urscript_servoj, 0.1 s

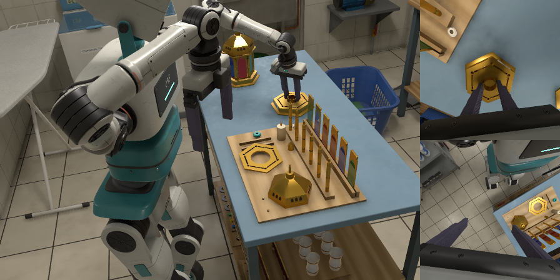R joints 155 48 -116 111 -43 100 -104, 320 -220 402, 0 0 -100, 32 95 0, 128. L joints 101 70 -122 85 -97 67 -96, 471 533 48, 9 19 -98, -92 40 0, 39. Torso joints 391. Base. Camera 534 -1049 982, -21 79 -58, 98 19 -10
servoj([2.7132, 0.8315, -2.0286, 1.9303, -0.7447, 1.7498, -1.8156]) # right
rq_move(0) # right
servoj([1.7671, 1.2262, -2.1349, 1.4885, -1.6919, 1.1644, -1.6752]) # left
rq_move(177) # left
set_torso([0.391])
set_base([0.000, 0.000, 0.0000])

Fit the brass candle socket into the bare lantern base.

servoj([1.7654, 1.2257, -2.1354, 1.4879, -1.6920, 1.1626, -1.6747]) # left
rq_move(143) # left
